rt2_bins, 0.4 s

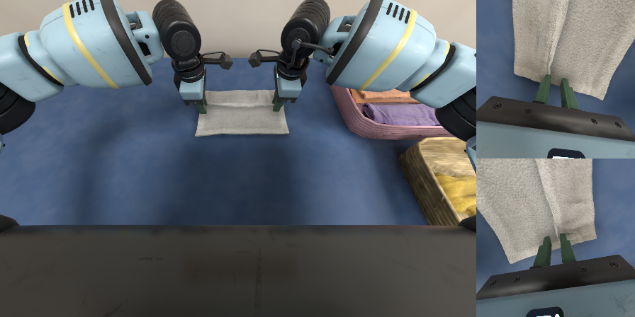R 599 -118 27, 17 2 -99, 99 0 17, 18. L 589 108 27, 16 -2 -99, -99 -1 -16, 20. Base. Head 0 61. Camera 214 0 374, 48 0 -88, 0 -100 0

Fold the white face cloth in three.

0 113 128 129 126 145 128 212 113 128 129 131 144 128 208 128 128 128 128 128
